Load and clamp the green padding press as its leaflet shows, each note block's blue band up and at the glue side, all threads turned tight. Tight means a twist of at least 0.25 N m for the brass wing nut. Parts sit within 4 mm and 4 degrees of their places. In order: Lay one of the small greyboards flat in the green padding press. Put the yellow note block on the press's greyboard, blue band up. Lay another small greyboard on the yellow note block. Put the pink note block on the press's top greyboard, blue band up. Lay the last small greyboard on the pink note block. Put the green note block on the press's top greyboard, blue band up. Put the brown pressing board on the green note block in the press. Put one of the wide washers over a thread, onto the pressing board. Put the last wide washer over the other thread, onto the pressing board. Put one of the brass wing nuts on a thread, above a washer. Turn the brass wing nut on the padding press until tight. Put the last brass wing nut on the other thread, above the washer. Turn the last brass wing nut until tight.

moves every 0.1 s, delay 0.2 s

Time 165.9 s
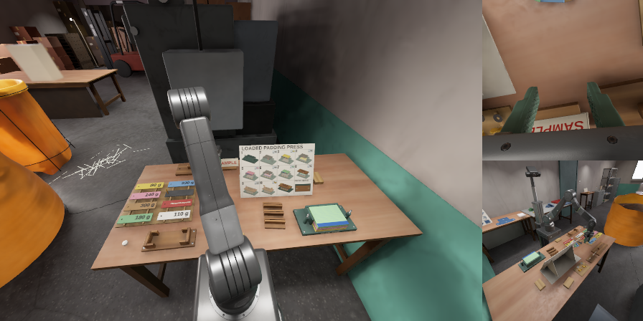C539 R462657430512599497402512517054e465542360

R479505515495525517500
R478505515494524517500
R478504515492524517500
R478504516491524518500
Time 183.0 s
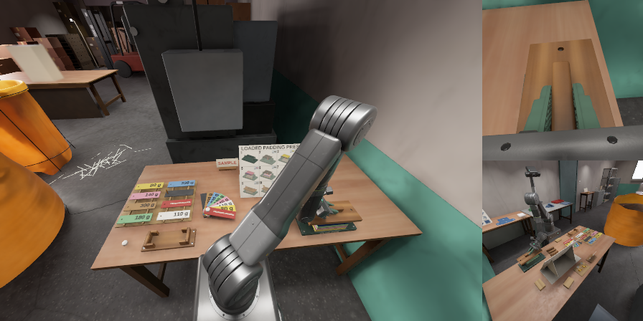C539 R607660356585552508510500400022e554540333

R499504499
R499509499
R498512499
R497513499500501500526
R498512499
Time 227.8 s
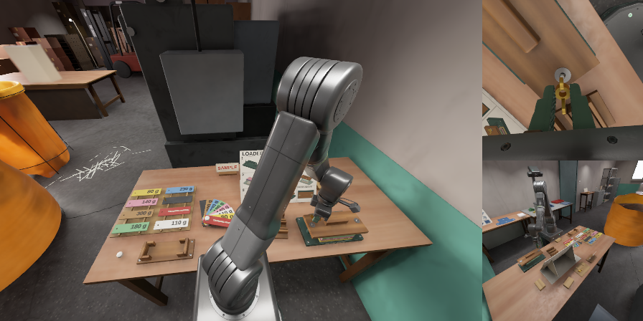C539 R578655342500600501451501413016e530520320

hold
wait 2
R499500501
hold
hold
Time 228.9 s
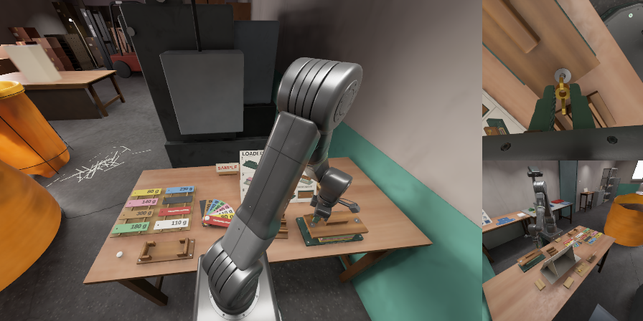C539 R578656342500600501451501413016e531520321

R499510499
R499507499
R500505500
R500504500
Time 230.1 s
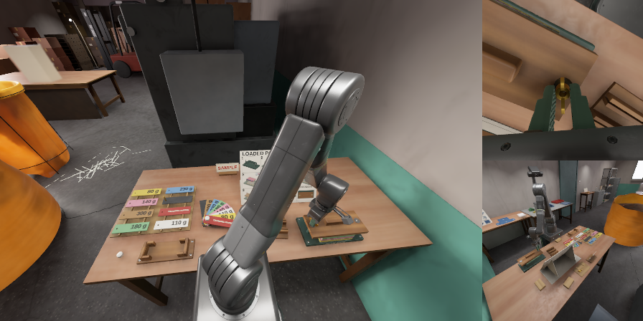C539 R579664342500600501414501450016e536524325

R498502498500556500500
R498501498500557500500
R498500499500557500500
R498498499499557501500
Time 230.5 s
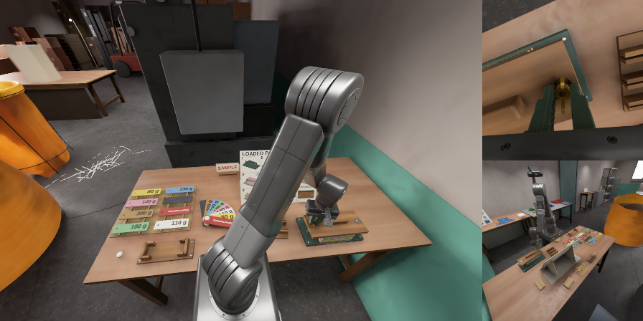C539 R579664342501600501405501530016e536524325

R498498499500557500500
R499497498500553500500
R499496498500533500500
hold
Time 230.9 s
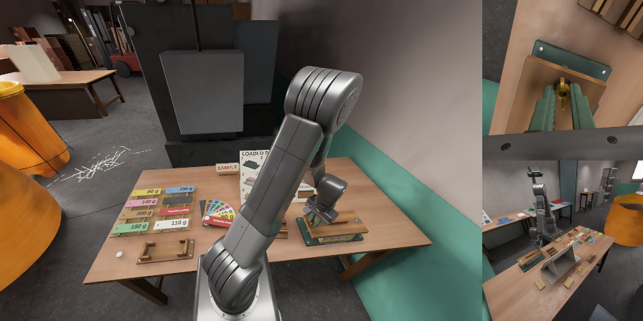C539 R578664342501600500459500591016e535524325

R499496498500502500500
hold
hold
R499496498499500500532
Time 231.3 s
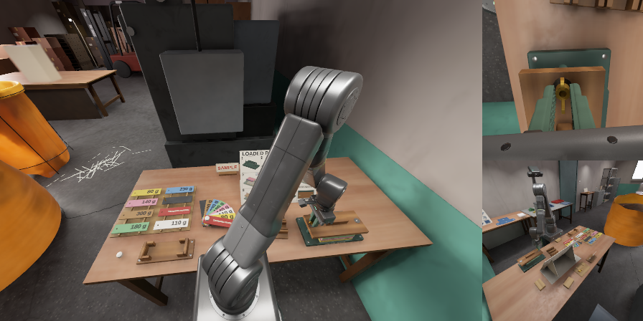C539 R578664342500600500487500599016e535524325

hold
hold
hold
hold
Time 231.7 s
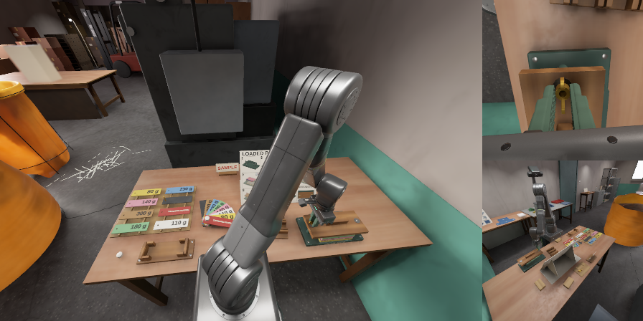C539 R578664342500600500487500599016e535524325

hold
R498501501
R493502505
R487503510
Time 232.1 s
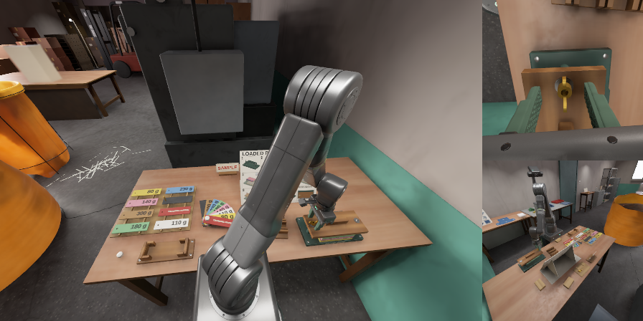C539 R578663341500600499487501599048e535524325

R481502513
R481501515
R491500519
R504500521
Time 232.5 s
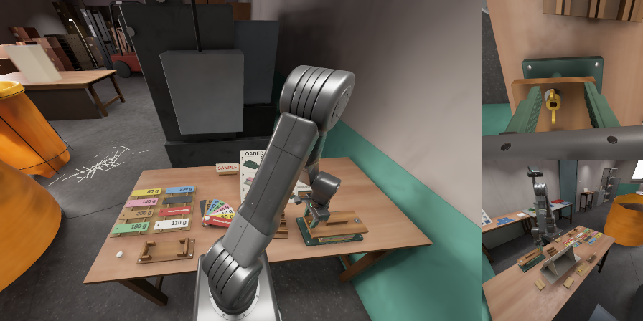C539 R573664345500600499487501599048e533524328

R517500519
R526499511
R529499500
R525500490
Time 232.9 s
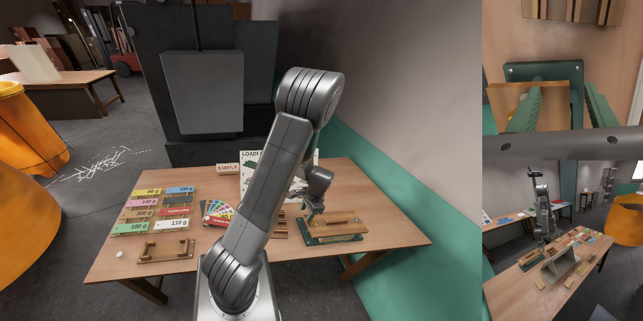C539 R575664353500600499487501599048e533526332

R512500481
R499499477
R485499479
R474499485
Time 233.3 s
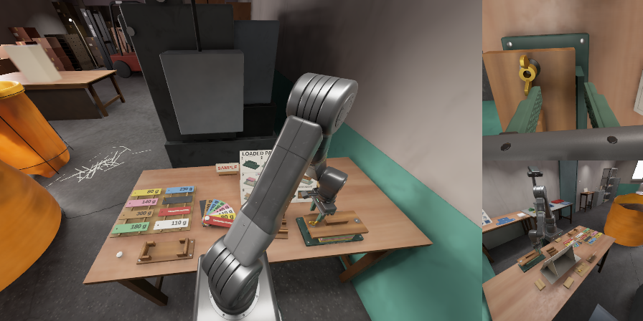C539 R584664350500600499487501599047e538528330

R469499496
R470499506
R482500516
R495500521500500500500
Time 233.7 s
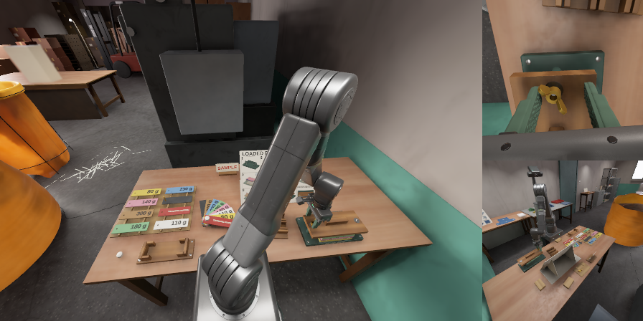C539 R575664345500600500487500599048e534524328

R510500521
R521500516
R528500505
R529500496
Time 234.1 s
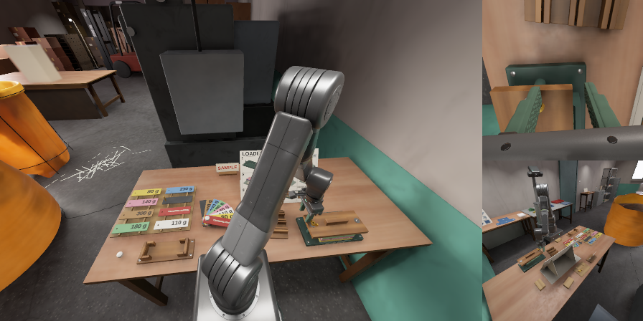C539 R574664353500600499487501599048e534526332

R520499486
R507499479
R492499478
R480499481
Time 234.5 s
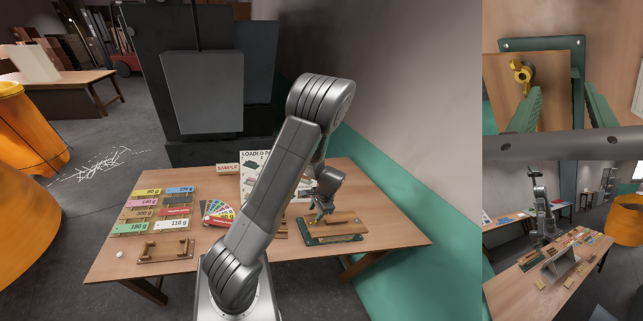C539 R584665351500600499487501599047e538528331

R471500489
R468500499
R475499510
R486500518
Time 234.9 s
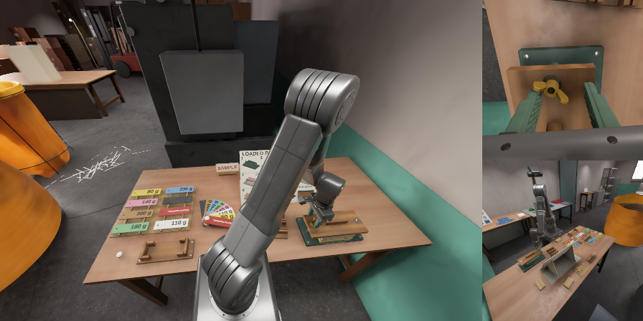C539 R577665345501600500487500599048e535525328

R502500521
R515500520
R525500512
R529500502
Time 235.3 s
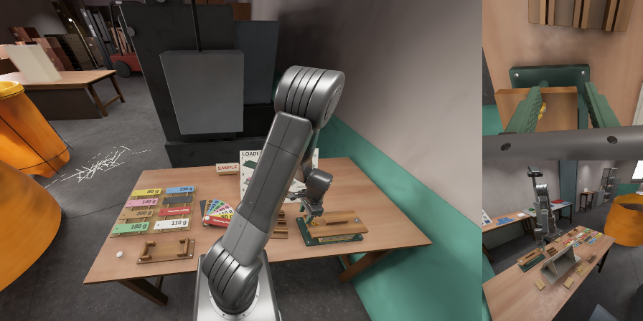C539 R572665351501600499487501599048e532525331

R525499491
R516499482
R500499478
R487500479
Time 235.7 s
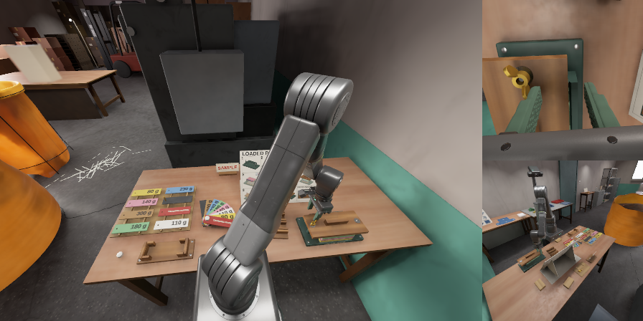C539 R583665352500600499487501599047e538528331

R475500485
R469500493
R470500504
R479499514
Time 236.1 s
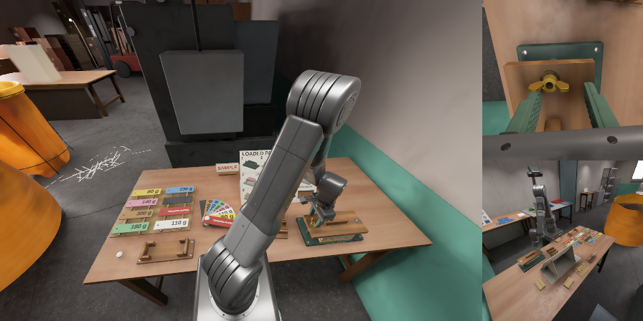C539 R579665345501600500487500599047e536526328

R494500520
R507500521
R520500517
R528499509
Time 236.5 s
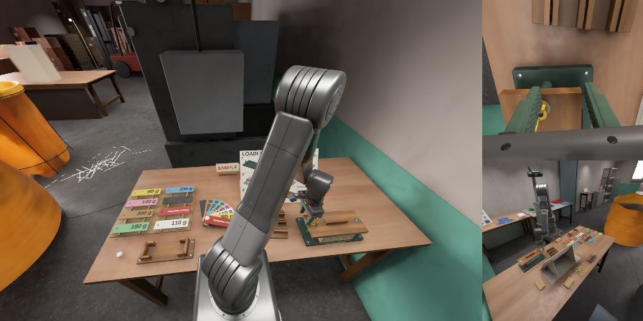C539 R571665350501600499487501599048e532525331

R528500497
R522500487
R509499480
R495499478
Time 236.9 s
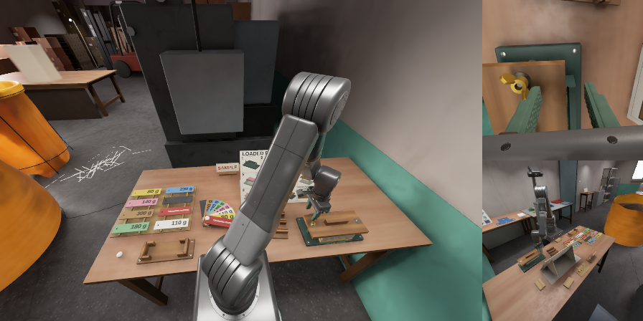C539 R582665353500600499487501599047e537528332

R481499481
R472499487
R469500498
R472500508
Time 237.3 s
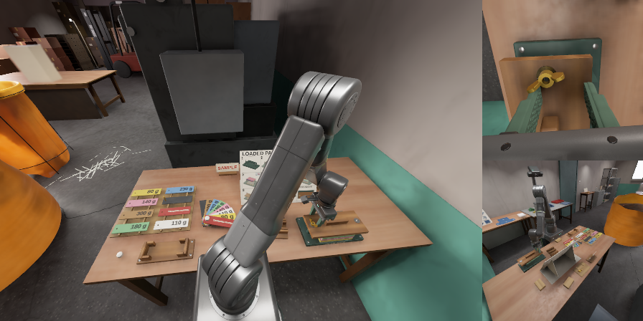C539 R581665346501600500487500599047e537526328

R485500517
R500500521
R514500517
R521499511
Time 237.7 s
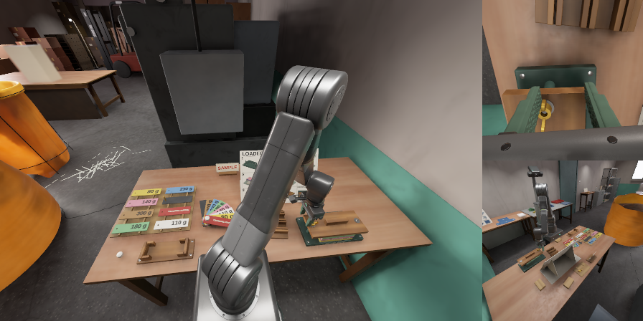C539 R571665348501600499487501599048e532525330

R516499505
hold
hold
hold
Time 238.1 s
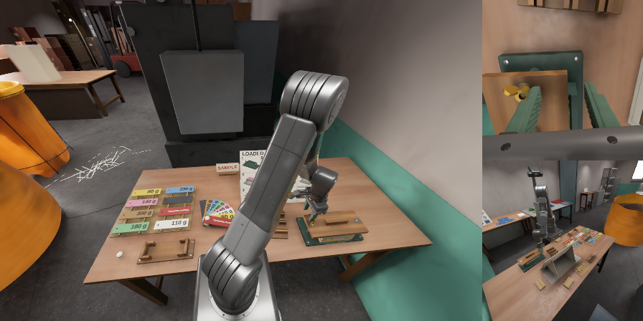C539 R578665354500600499487501599048e535527332

hold
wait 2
R499500498
hold
hold
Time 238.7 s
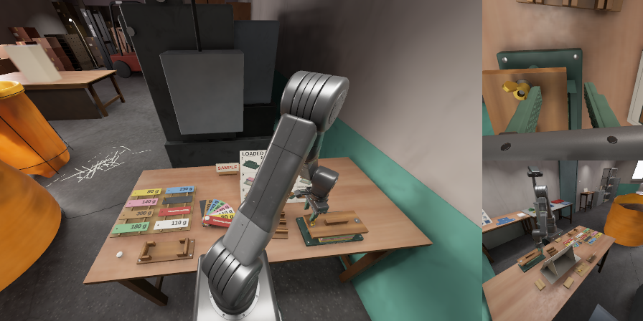C539 R578665354500600499487501599048e535527332

R499490499
R499483496
R500485484
R500493471
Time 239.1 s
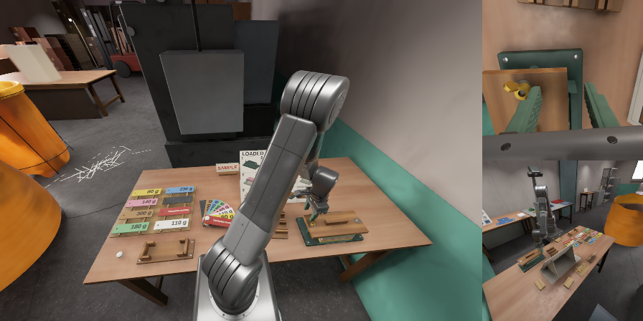C539 R578664353500600499487501599048e534526331

R500502472
R500509480
R500514489
R499514496
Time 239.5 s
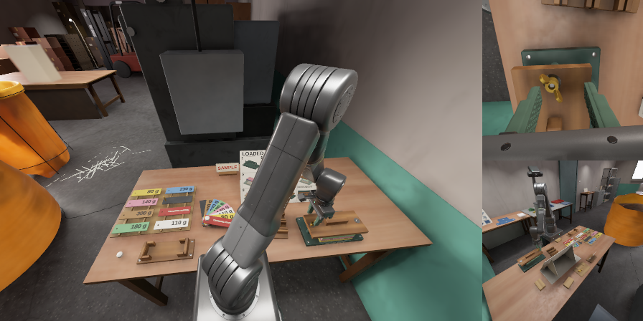C539 R578661344500600500487500599048e535524325

R498509500
R499503500
hold
R499499499500500500460
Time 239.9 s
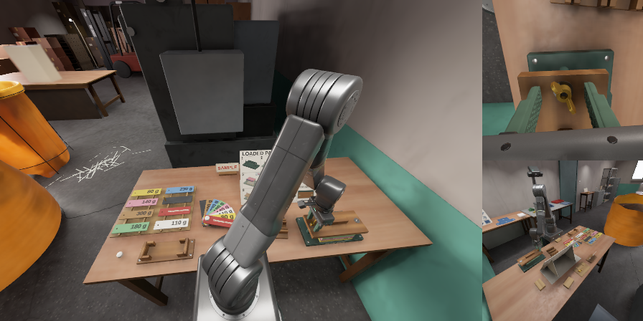C539 R578666342500600499487501599048e537526327

R499499500500500500460
R499500500500500500460
R499500500500500500460
R499499500500500500479
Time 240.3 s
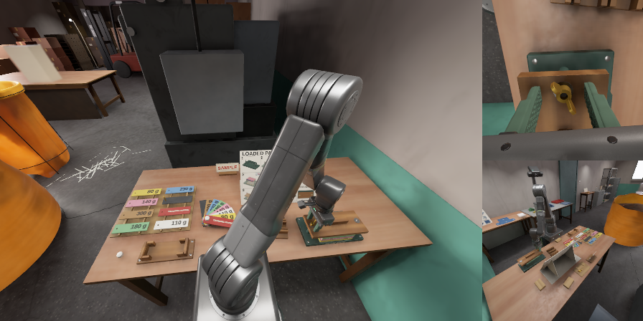C539 R578666342500600499487501599043e537526327

hold
R499499499500504500500
R499499499500523500500
R499499499500543500500
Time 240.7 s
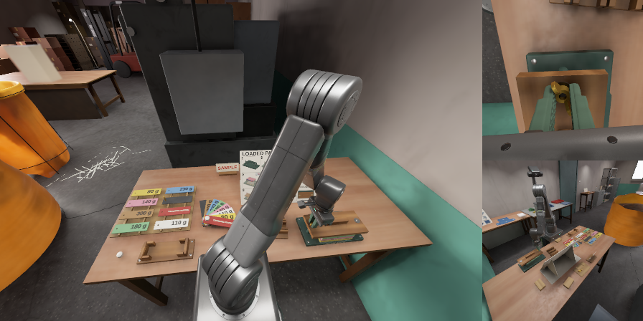C539 R578666342500600499487501599015e537526327

R499499498500553500500
R499499498500555500500
R499499498500556500500
R499499497500556500500
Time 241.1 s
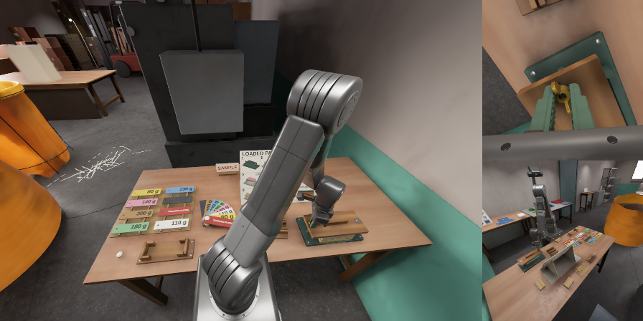C539 R578666342500600500539500592015e537526327

R498499497499555500500
R498499497499552500500
R498499497499534500500
hold
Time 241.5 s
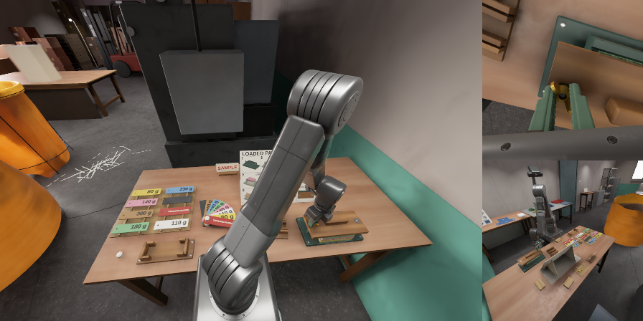C539 R578666342500600500594500535015e537526327

hold
hold
R498499498500502501514
hold
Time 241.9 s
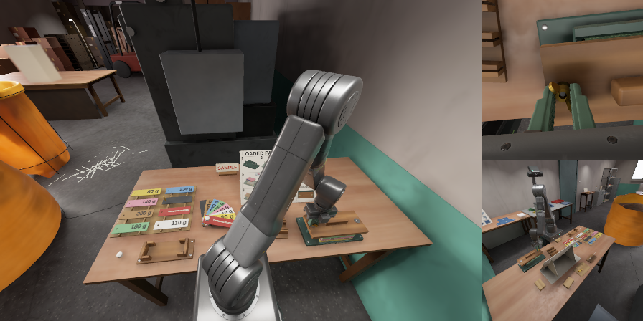C539 R578666342500600500600500508016e537526327

hold
hold
hold
hold
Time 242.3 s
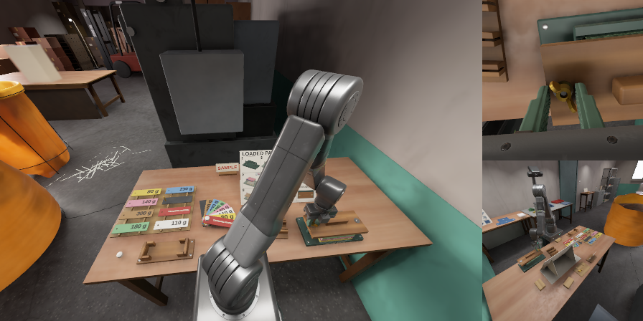C539 R578666342500600500600500507030e537526327

R499492500
R499479500
R500465509500495500500
R502457524500487500500
R502455537500481500500
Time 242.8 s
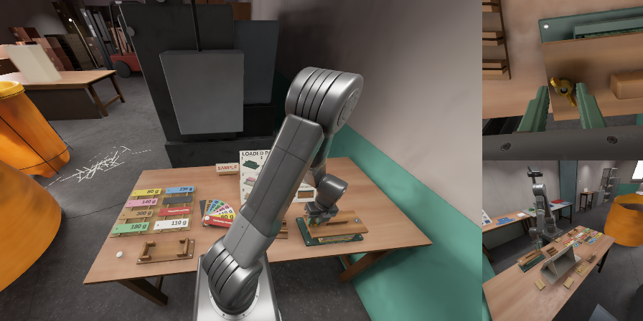C539 R578662342499600500600501506030e535524325

R502457544500476500500
R501459548500473500500
R500461550500471500500
R499463549500469500497
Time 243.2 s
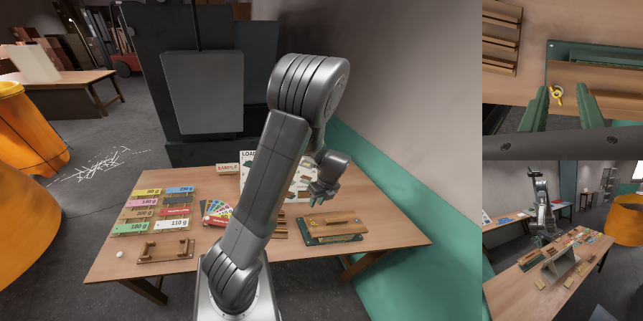C539 R580644356499600500595501532030e525519322

R498466548500469500500
R497469546501469500500
R496472545501469500500
R496474543500469500500
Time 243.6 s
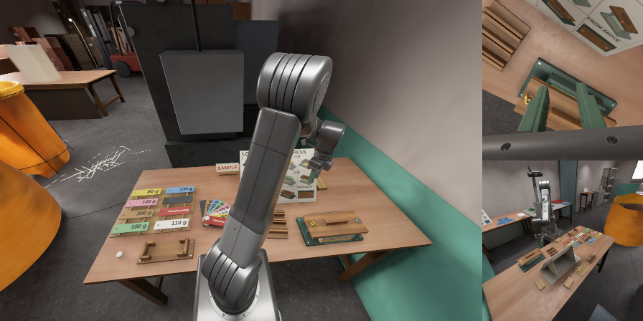C539 R580626380500600499567501574030e521520328

R495477542500469500500
R494480540500468500500
R493483538501468500500
R492486537501469500500
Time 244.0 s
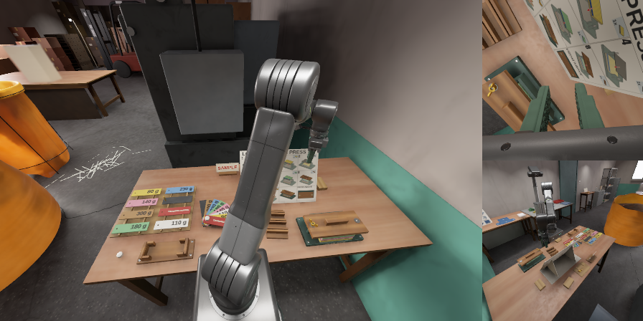C539 R579617396500600499532501595027e521522333

R491489535500469500500
R490492533500469500500
R489495532500469500500
R488498530501469500500
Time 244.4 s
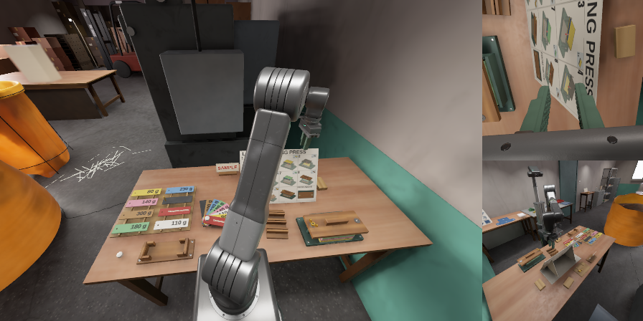C539 R576611413501600499485501599027e521527342

R487501529501468500500
R487504527500468500500
R486508525500469500500
R485511523500469500500
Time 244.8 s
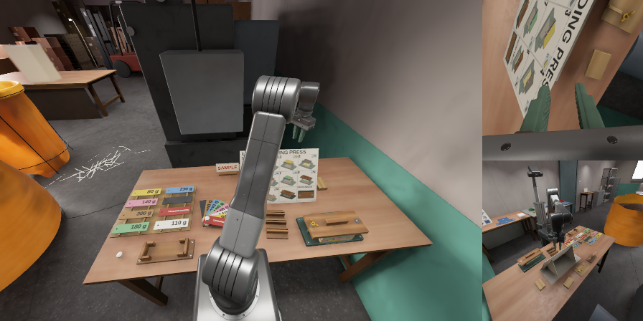C539 R571610427501600500442501581027e521533351

R484513522501469500500
R483516521501469500500
R482520519500469500500
R481523517500468500500
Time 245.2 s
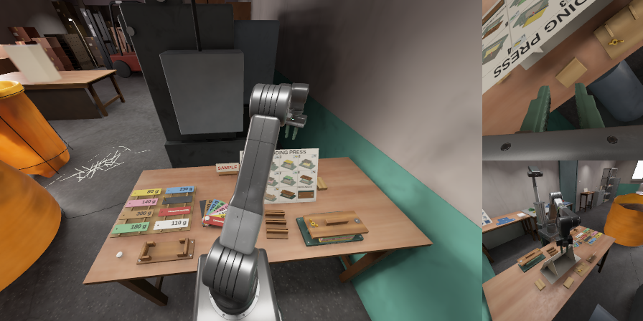C539 R566615438501600500411501546027e519540359

R480526516500468500500
R480528514501469500500
R479531513501469500500
R478534511500469500500
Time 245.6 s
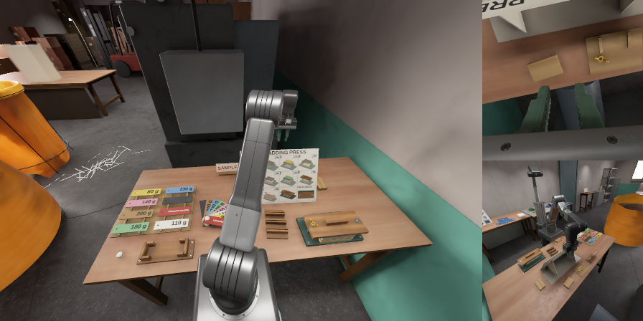C539 R558625446501600500400501500027e517545365

R477537510500469500500
R476540508500469500500
R475543506501468500500
R475547503500469500500
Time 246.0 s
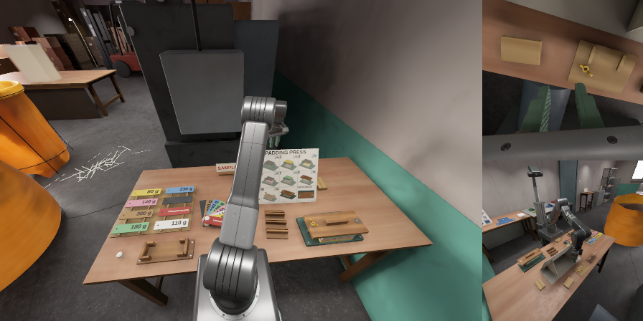C540 R549640452500600500411500455027e513551371

R474550501500471500500
R477547499501475500500
R482536497501482500500
R490521497500489500500
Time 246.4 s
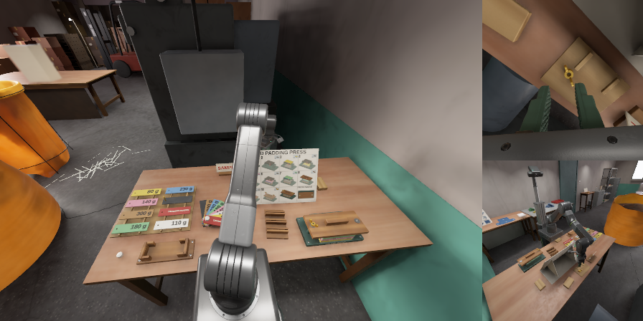C540 R539661454500600500440500420027e509559377

R495508498
hold
hold
R500499499
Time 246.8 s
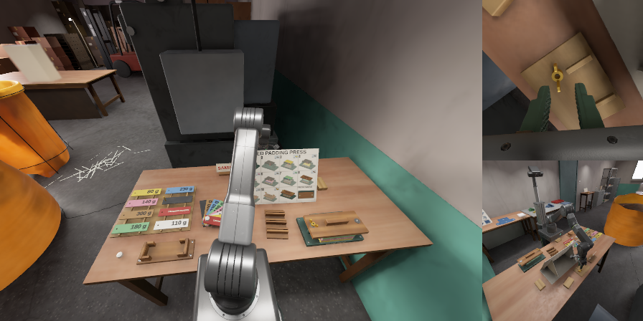C540 R533672453500600500456500410027e507563380

hold
hold
R500499499
hold
R500499499
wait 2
R501509501501499500500
R502518503501498501500
R501522503500498501500
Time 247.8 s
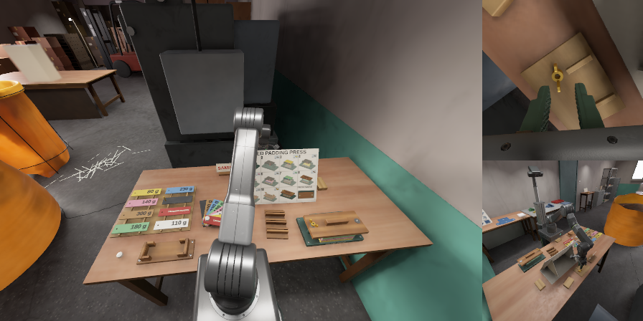C540 R534671453500600500456500410027e507563380

R501520502
R500519500
R500516499
R499509499
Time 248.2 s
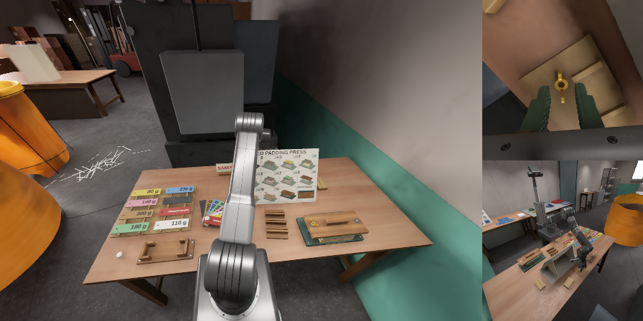C540 R534680455499600500458500409027e508569383

R500502499
hold
R500500499500500499473
hold
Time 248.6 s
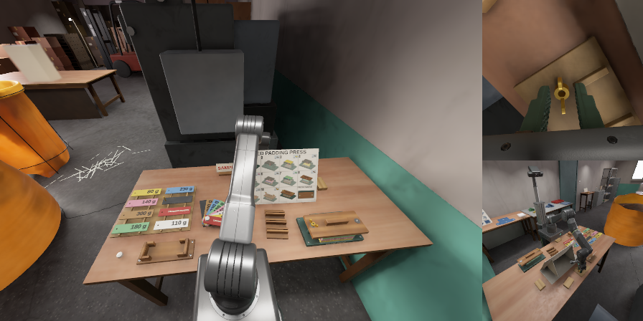C540 R534685455499600501458500409027e508572384

hold
hold
hold
hold
